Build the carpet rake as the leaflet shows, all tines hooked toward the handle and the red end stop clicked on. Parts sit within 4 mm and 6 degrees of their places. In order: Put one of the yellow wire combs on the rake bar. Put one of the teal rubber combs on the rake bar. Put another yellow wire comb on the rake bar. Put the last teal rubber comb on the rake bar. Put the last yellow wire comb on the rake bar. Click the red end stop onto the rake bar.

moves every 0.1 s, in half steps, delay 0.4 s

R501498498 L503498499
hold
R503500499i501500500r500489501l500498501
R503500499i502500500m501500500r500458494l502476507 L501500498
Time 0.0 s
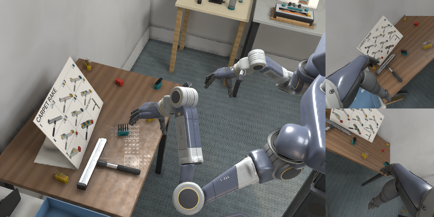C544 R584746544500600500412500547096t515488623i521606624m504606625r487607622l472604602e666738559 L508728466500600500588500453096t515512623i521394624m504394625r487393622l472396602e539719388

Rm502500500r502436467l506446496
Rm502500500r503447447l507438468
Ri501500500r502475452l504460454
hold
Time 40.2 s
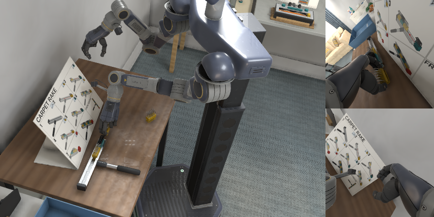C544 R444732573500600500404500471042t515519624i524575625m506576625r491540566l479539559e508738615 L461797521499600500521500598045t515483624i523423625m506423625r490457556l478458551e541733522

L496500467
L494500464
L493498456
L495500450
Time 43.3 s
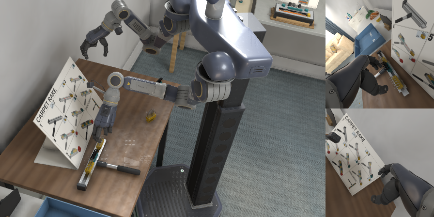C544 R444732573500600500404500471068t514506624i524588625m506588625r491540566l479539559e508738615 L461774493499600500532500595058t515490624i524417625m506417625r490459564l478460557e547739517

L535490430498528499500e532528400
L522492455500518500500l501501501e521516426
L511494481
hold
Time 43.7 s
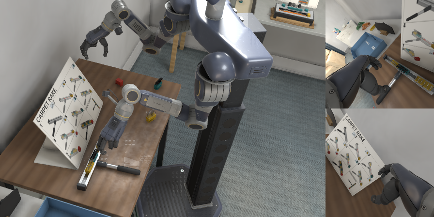C544 R444732573500600500404500471068t514506624i524588625m506588625r491540566l479539559e508738615 L471770473500600501558500582058t515490624i524417625m506417625r490459566l478460559e559750499

L503500502500500500500
hold
hold
hold
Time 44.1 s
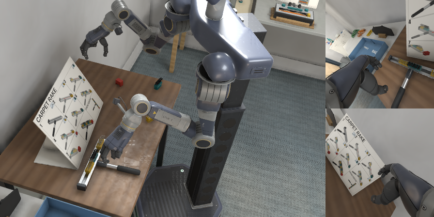C544 R444732573500600500404500471068t514506624i524588625m506588625r491540566l479539559e508738615 L475768462499600500569500573058t515490624i524417625m506417625r490460566l479461559e563754484

hold
hold
R501498498
R500496496499500502500
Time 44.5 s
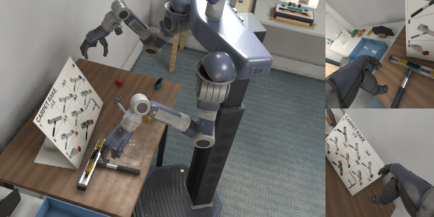C544 R444732573500600500404500471068t514506624i524588625m506588625r491540566l479539559e508738615 L475768463500600500569500572058t515490624i524417625m506417625r490460566l479461560e564754484

R496492491496502507500
R494490487494502510500
R490488485493502512500e502516478
R488484481491502515500e502522469
R485480479487504518500e507524465 L502500497
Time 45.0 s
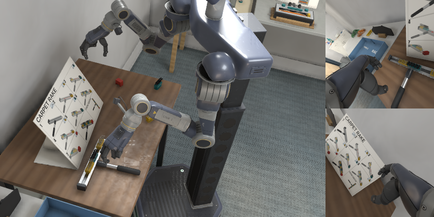C544 R443732572499600499404499472068t514506624i524588625m506588625r491540566l479539559e508738614 L475768463500600500569500573058t515490624i524417625m506417625r490460566l479461560e564754484

R485478482486506520500e509524461
R485476482487508522500e514528457 L503500499
R486474485486510524500e518528450
R487474490484510523500e523528446
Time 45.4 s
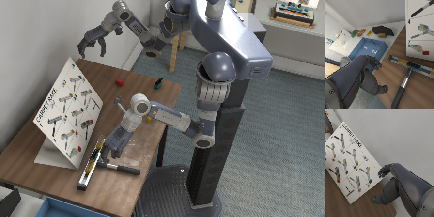C544 R440729569490599494404489473068t514506624i524588625m506588625r491540566l479539559e509741610 L475768463500600500569500573058t515490624i524417625m506417625r490460566l479461560e563754484

R489476496484514523500e529528443
R491478504486518524500e536528440
R494482510487520525500e542526437
R496488519487522522500e549522434
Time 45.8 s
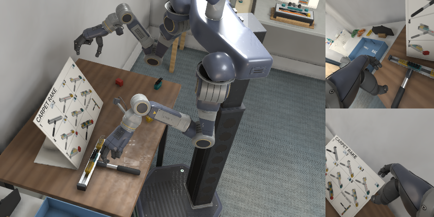C544 R435723565472594483407469482068t514506624i524588625m506588625r491540566l479539559e513748598 L475768463500600500569500573058t515490624i524417625m506417625r490460566l479461560e564754484

R497498524489524519500e555516435
R499514530489526514500e566510437
R499532532489528510500e573506441
R499554532491528507500
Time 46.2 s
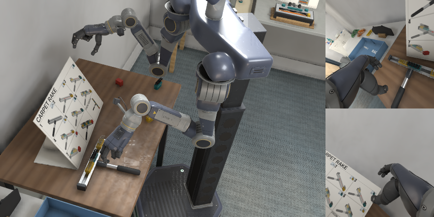C544 R433719566456587478411454496068t514506624i524588625m506588625r491540566l479539559e519752588 L475768463500600500569500573058t515490624i524417625m506417625r490460566l479461560e563754484

R499580530492526502500
R502604527494524499500e591484468
R510616529499520497500e592478487
R522612537506518501500e587474498
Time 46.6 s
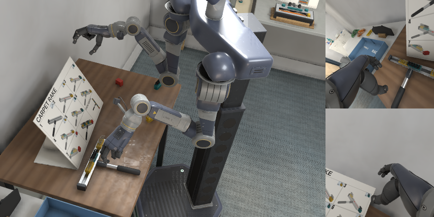C544 R431722572442580481418445518068t514506624i524588625m506588625r491540566l479539559e532755575 L475768463500600500569500573058t515490624i524417625m506417625r490460566l479461560e563754484

R531594549512516507500e580472506
R538568558518512513500e569472513
R540534566526508518500e560472517
R538504565534502525500e551472516
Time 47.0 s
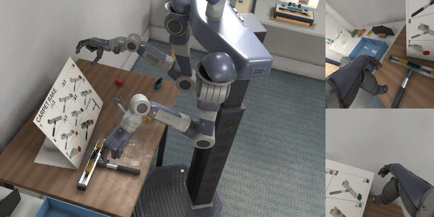C544 R431743578440579488422446533068t514506624i524588625m506588625r491540566l479539559e552752568 L476768463500600500569500573058t515490624i524417625m506417625r490460566l479461560e564754484

R537478555539492528500
R538464541540484526500e539476516
R540458526542476523500e533478515
R541464506541468517500e530478516
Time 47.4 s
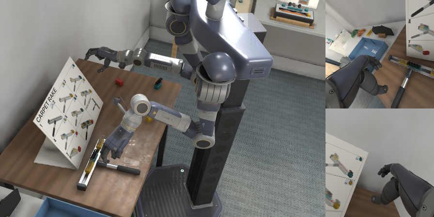C544 R439759592433574505431436533068t514506624i524588625m506588625r491540566l479539559e568746570 L476768463500600500569500573058t515490624i524417625m506417625r490460566l479461560e563754483

R544476489539460509500e526478518
R551492481537456501500e524478519
R558512477533452492500e521478520
R564526478531452483500e520480521
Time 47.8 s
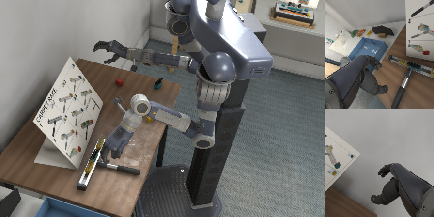C544 R447751602418555515444417498068t514506624i524588625m506588625r491540566l479539559e578739575 L476768463500600500569500573058t515490624i524417625m506417625r490460566l479461560e563754483

R571538482529454475500e519480523
R579546489524458468500e516480524
R584548499521462461500e514482523
R590548509520466458500e512482523
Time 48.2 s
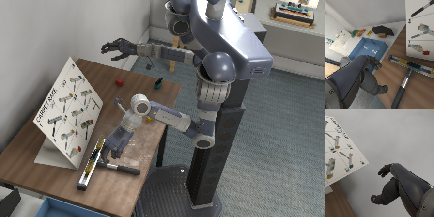C544 R459751597416554501450424458068t514506624i524588625m506588625r491540566l479539559e583734579 L476768463500600500569500573058t515490624i524417625m506417625r490460566l479461560e563754483

R592544518518470457500e510482522
R591538524515476455500e508484521
R589530527515480455500e507486523
R584524531514484457500e507486520
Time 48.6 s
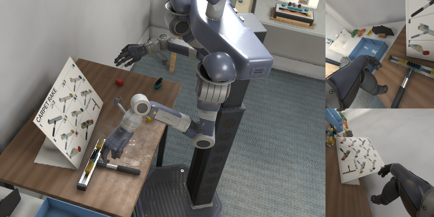C544 R474760595431572490451444434068t514506624i524588625m506588625r491540566l479539559e586731583 L476768463500600500569500573058t515490624i524417625m506417625r490460566l479461560e563754483

R578516533512488461500e505488519
R570510530510492464500e504488516
R561506527510494468500e503490514
R553502525508496475500e503492511
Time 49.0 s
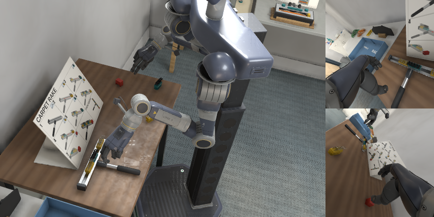C544 R498770602464593491450473418068t514506624i524588625m506588625r491540566l479539559e589726588 L476768463500600500569500573058t515490624i524417625m506417625r490460566l479461560e563754483

R543498521506498478500e504494509
R531496514505500484500e501496505
R520498510502500489500e501496505
R511500504501500494500e500498504
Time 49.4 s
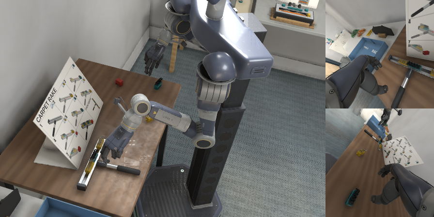C544 R512773608486599496451490414068t514506624i524588625m506588625r491540566l479539559e589724590 L476768463499600500569500573058t515490624i524417625m506417625r490460566l479461560e563754483

hold
hold
hold
hold
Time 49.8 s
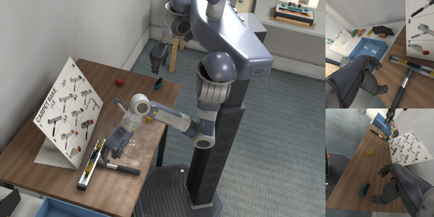C544 R520772612500600499450499413068t514506624i524588625m506588625r491540566l479539559e590723592 L476768463499600500569500573058t515490624i524417625m506417625r490460566l479461560e563754483

hold
R499498497
hold
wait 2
R500520500
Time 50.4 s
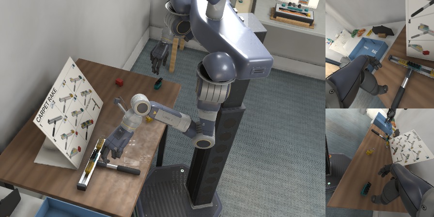C544 R520772612500600500450500413068t514506624i524588625m506588625r491540566l479539559e590723592 L476768463500600500569500573058t515490624i524417625m506417625r490460566l479461560e563754483

R500540500
R500542500
R503534499
R503520499
hold
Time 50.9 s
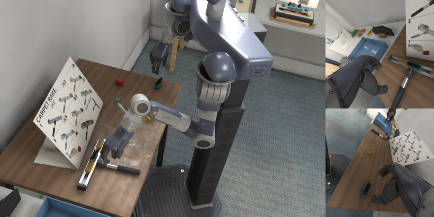C544 R520774612500600500450500413068t514506624i524588625m506588625r491540566l479539559e590724592 L476768463499600500569500573058t515490624i524417625m506417625r490460566l479461560e563754483

hold
hold
R501526503
R501552505502500501500e489516491
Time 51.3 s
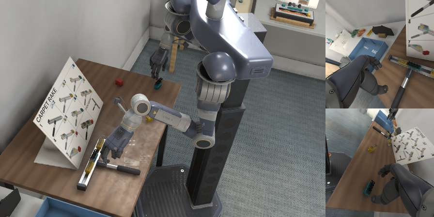C544 R520781612500600500450500413068t514506624i524588625m506588625r491540566l479539559e589725591 L476768463500600500569500573058t515490624i524417625m506417625r490460566l479461560e563754483

R502562504e487520490
R502558501t501506500i500495500m500496500e488516493
R503550499t501514500i500487500m500488500
R501538498i500487500m500488500
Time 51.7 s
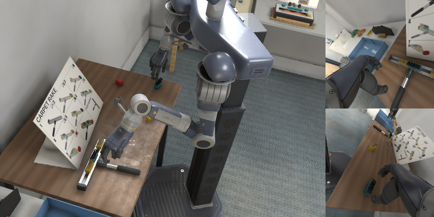C544 R520786612500600500450500413068t514506624i524588625m506588625r491540566l479539559e588725591 L476768463500600500569500573058t515490624i524417625m506417625r490460566l479461560e563754483

R500520500t500511500i500489500m500488500
R501506498500502500500t500502500i499500500m500500499
Rt500508499i499498500m500499499r499500498l500501498
Rt501514498i499496499m500497498r499500497l501500497
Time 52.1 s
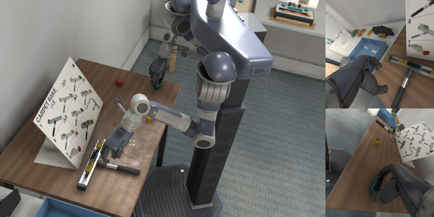C544 R520798613500600500450500413048t515516624i524578625m506579626r491540566l479539559e585729590 L476768463499600500569500573058t515490624i524417625m506417625r490460566l479461560e563754483

Rt501513498
Rt501514498i500492499m500493499r500500497l501500497
Rr500500497
Rl500500498
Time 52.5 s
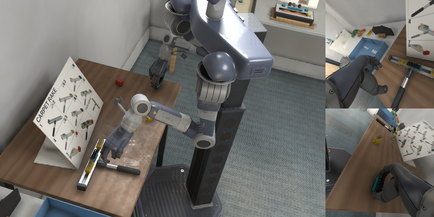C544 R520799613500600500450500414047t515517624i523578625m506579625r490541565l479539558e585730589 L476768463499600500569500573058t515490624i524417625m506417625r490460566l479461560e564754483

R500494500i499492499r500500497l500500498
R500468500
R501436498r500501497l500501498
R501412494e516482500
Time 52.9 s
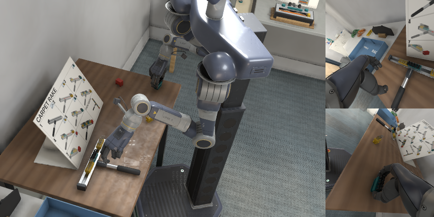C544 R520799613500600500450500414045t515517624i524577625m506578625r490540561l479539555e585730589 L476768463500600500569500573058t515490624i524417625m506417625r490460566l479461560e563754483

R497402486e515484498
R481418461500506500500r500501498l500501499
R469442435500510500500
R459472413500514500500
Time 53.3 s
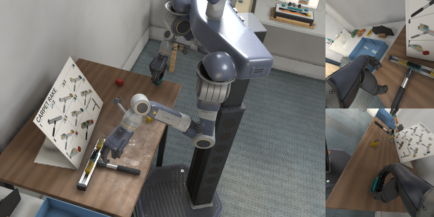C544 R520787613500600501450500414045t515517624i524577625m506578625r490541558l479540553e588727590 L476768463500600500569500573058t515490624i524417625m506417625r490460566l479461560e563754483

R454494405500516500500
R452504404500514500500r500502499l500501499
R452506404497510501500e494512471
R450504407
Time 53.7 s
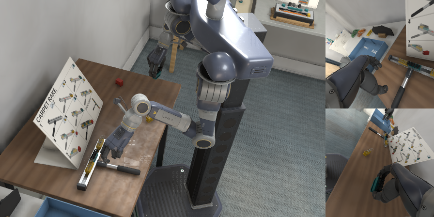C544 R515774603500600501445501416045t515517624i524577625m506578625r490542557l478541552e590725587 L476768463499600500569500573058t515490624i524417625m506417625r490460566l479461560e563754483

R448502408
R445502409500496500500
R443502412500490500500
R440502413499484502500
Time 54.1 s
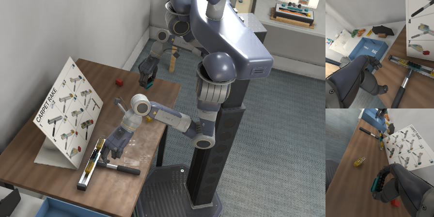C544 R505775582500600500438501422045t515517624i524577625m506578625r490543556l478542551e590727579 L476768463499600500569500573058t515490624i524417625m506417625r490460566l479461560e563754483

R437502414499480502500
R435504417500478500500
R434506419500476500500
R431508421497476501500
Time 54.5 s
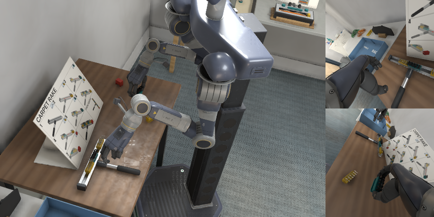C544 R492776562500600501442501419045t515517624i524577625m506578625r490543556l478542551e581735582 L476768463499600500569500573058t515490624i524417625m506417625r490460566l479461560e563754483

R430508423497474501500
R427510426499474502500
R429512432499474502500
R442508445499478502500
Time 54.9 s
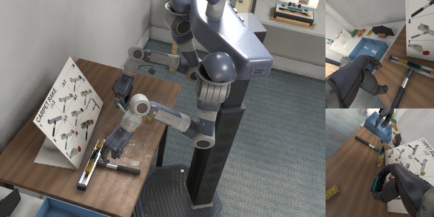C544 R477777544500600501457501410045t515517624i524577625m506578625r490543556l478542551e560749583 L475768463500600500569500573058t515490624i524417625m506417625r490460566l479461560e563754483

R461506460499484502500
R480502479499492502500
R492500493
R498500499500500500500
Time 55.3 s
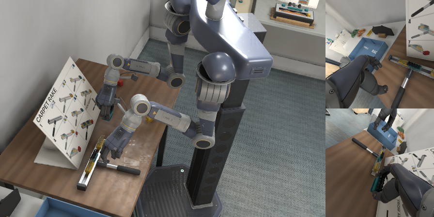C544 R462780529500600500475500403045t515517624i524577625m506578625r490543556l478542551e536755574 L475768463500600500569500573058t515490624i524417625m506417625r490460566l479461560e563754483

R500500500
hold
hold
hold
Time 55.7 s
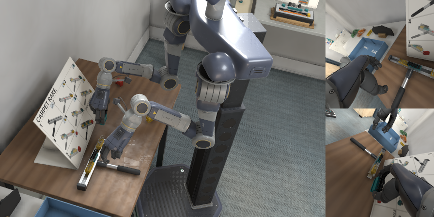C544 R457781524500600500481500402045t515517624i524577625m506578625r490543556l478542551e528755570 L475768463500600500569500573058t515490624i524417625m506417625r490460566l479461560e563754483

hold
R503498502
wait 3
R515526498499502502500
R526556495499504502500t502514498m499494499
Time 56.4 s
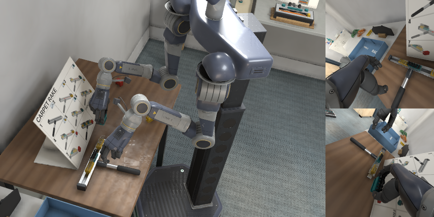C544 R457781524500600500480500402045t515517624i524577625m506578625r490543556l478542551e528755570 L475768463500600500569500573058t515490624i524417625m506417625r490460566l479461560e563754483

R524568495500504500500
R515562495
R504544489
R499522483
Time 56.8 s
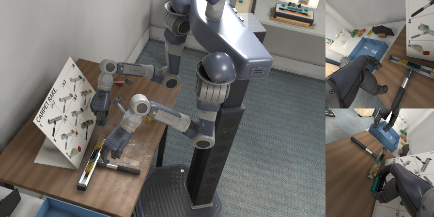C544 R459785524500600500479500402045t515517624i524577625m506578625r490543556l478542551e530755571 L475768463500600500569500573058t515490624i524417625m506417625r490460566l479461560e563754483

R495506476
R498500473
R496498472
R496498472
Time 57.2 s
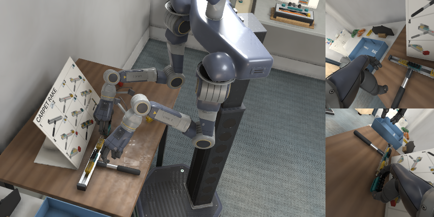C544 R461797522500600500478500402045t516517624i523577625m506578625r490543556l478542551e535755574 L476768463500600500569500573058t515490624i524417625m506417625r490460566l479461560e563754483

R495498469
R495500465
R494500459t500515497i500492499
R493500454
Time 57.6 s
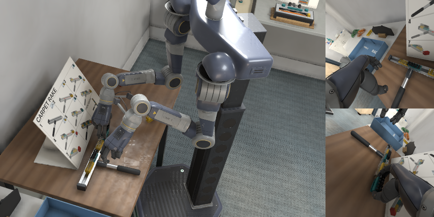C544 R460797516500600500478500402045t516517624i523577625m506578625r490543556l478542551e532755573 L475768463500600500569500573058t515490624i524417625m506417625r490460566l479461560e563754483

R494498452
R493498456
R497500475
hold
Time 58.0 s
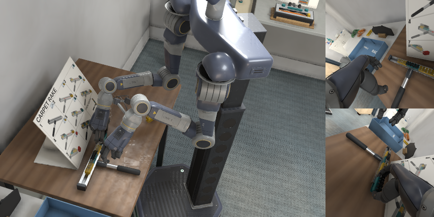C544 R458797508500600500478500402045t516517624i524577625m506578625r490543556l478542551e529755570 L475768463500600500569500573058t515490624i524417625m506417625r490460566l479461560e563754483

hold
hold
Rt500511498i500494499m500496499
Rt500504500i500498500m500498500
